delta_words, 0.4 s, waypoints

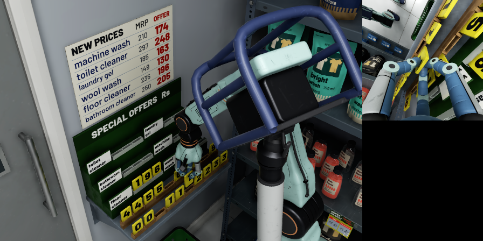R 26 1003 936, 0 100 -1, -72 0 69, 2, tips 0 -12 146, 6 5 146, -6 5 146. Base. Camera 1954, 0 63 78, 100 0 0

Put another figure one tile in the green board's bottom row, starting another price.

R right 3 up 57 away 54 close 2t500515492i485490489m515489489 B500500500
